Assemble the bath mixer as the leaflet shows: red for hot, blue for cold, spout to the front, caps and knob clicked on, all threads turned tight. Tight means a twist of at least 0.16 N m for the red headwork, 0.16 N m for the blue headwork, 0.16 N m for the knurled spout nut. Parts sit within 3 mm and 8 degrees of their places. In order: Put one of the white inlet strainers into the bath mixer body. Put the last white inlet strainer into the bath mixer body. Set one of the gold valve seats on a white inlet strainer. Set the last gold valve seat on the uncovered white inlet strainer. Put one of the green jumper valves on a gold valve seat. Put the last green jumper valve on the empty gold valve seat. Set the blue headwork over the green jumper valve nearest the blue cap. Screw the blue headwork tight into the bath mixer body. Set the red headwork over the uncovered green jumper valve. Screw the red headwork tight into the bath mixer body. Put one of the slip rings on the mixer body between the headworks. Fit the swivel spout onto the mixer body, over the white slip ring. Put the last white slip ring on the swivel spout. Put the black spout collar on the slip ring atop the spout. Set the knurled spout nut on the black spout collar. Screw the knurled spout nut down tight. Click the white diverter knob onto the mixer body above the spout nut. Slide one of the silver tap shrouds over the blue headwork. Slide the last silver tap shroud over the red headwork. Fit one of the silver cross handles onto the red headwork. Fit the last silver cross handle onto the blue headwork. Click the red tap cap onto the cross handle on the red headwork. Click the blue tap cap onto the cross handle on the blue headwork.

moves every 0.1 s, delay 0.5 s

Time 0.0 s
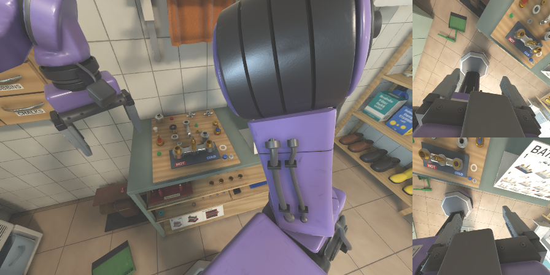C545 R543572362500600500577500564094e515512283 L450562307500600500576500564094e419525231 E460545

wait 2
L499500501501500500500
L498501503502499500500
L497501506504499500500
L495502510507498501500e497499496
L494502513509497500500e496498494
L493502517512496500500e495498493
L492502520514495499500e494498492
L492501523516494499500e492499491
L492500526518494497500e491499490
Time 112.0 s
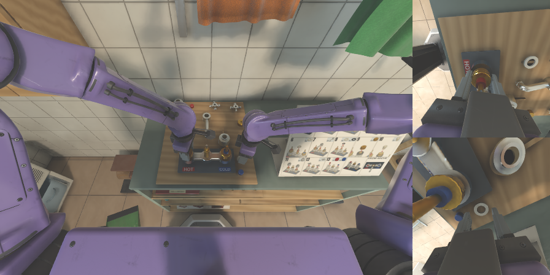C557 R538648319500600500532500595048e605551291 L482638317500600500518500598041e439519284 E500557

L500500501500586499500e461532516
L500500501500586499500e464533515
L500499501500587499500
L501499501500587499500e470534511
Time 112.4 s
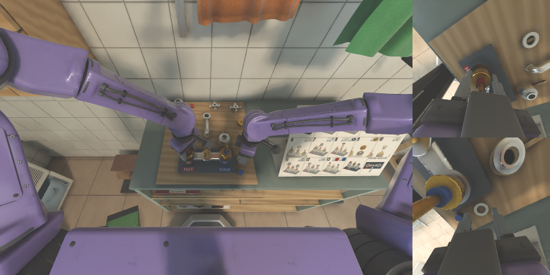C557 R538648319500600500532500595048e605551291 L482638317500600500571500571041e432523287 E500557

L501499501500587499500
L501499501500587499500e476534508
L501499501500586499500
L501499501500587499500e480532506
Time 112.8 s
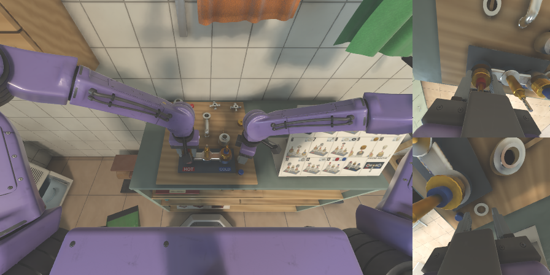C557 R539648319500600500532500595048e605551291 L482638317499600500599501490041e421531292 E500557

L501499501500586499500
L501499500500587499500e483530504
L501499500500587499500
L501499500500587499500e488528503
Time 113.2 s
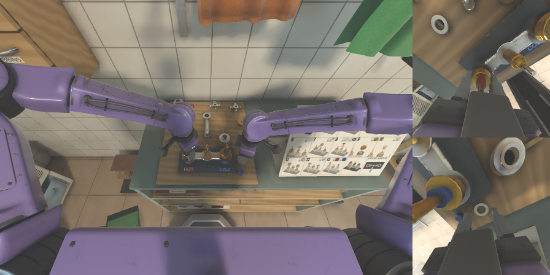C557 R539648319500600500532500595048e605551291 L481638317500600500554500416041e413540295 E500557

L501499500500587500500
L501499499500587500500e490527502
L501499499501587499500
L501499499500587499500e493526501
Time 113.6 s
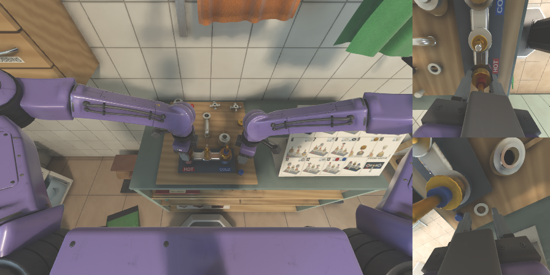C557 R539648319500600500532500595048e605551291 L481638317500600500469500405041e408549297 E500557

L500499499500587499500
L500499499500587499500e494525500
L500499499500587499500
L500499499500587500500e496524500
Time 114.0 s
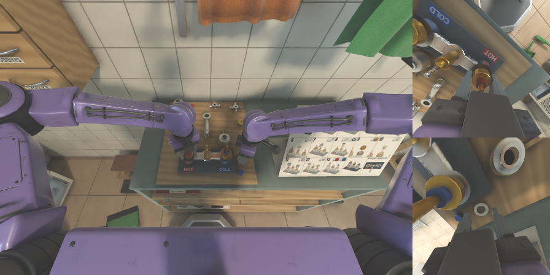C557 R539648319500600500532500595048e605551291 L481638317500600500407500464041e404557298 E500557

L499499500500583500500
L499499500500562500500
L499499500500538500510
L499499500500517500509
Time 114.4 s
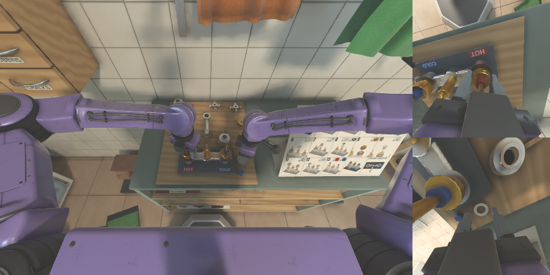C557 R538648319500600500532500595048e605551291 L482638317500600500414500550041e402564298 E500557

hold
hold
hold
hold
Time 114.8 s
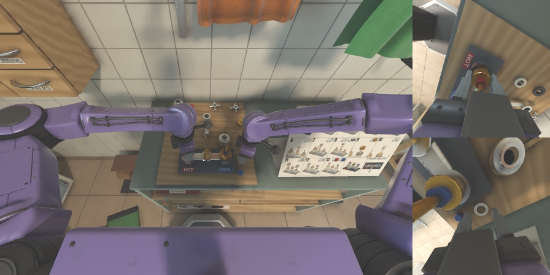C557 R538649319500600500532500595048e605551291 L482639317500600500480500598041e401572298 E500557

L500500500500475500500e500496500
L500500500500450500500
L500500500500428500500e501485500
L500500500500418500500
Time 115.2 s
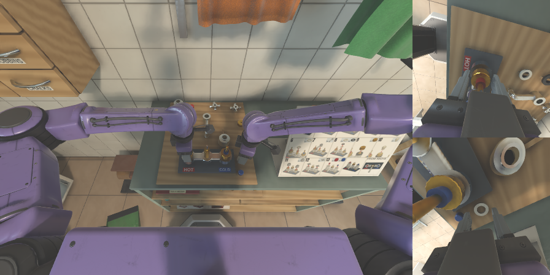C557 R539649319500600500532500595048e605551291 L482639317500600500495500600050e401572298 E500557

L500500500500415500500
L500500500500414500500e505478500
L500500500500413500500
L500500500500413500500e505478499
L500500500500413500500
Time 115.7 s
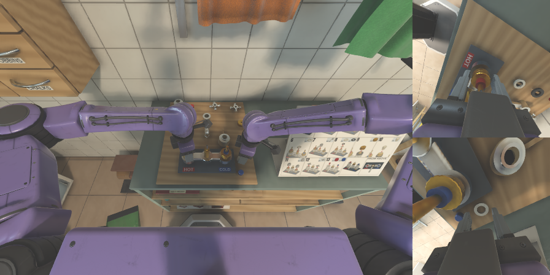C557 R539649319500600500532500595048e605551291 L482639317500600500460500592050e401569298 E500557

L500499499500413500500e509477499
L500499499500413500500
L500499500500413500500e510477498
L500500500500413500500
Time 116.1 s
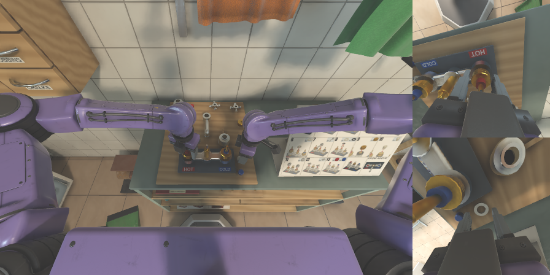C557 R538648319500600500532500595048e605551291 L482638317500600500404500529050e403563298 E500557

L500500500500413500500
L500500500500413500500e514472496
L500499500500413500500
L500499500500413500500e517474495
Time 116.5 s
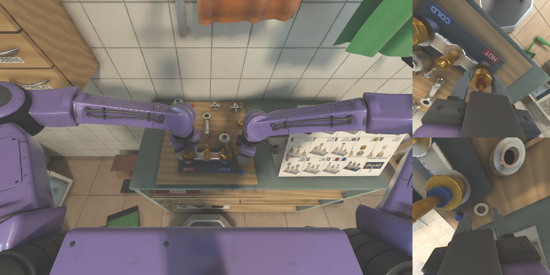C557 R538648319500600500532500595048e605551291 L482638317500600500418500443050e405555298 E500557

L500500500500413500500
L500500500500413500500
L500500500500413500500e524469490
L500499500500413500500
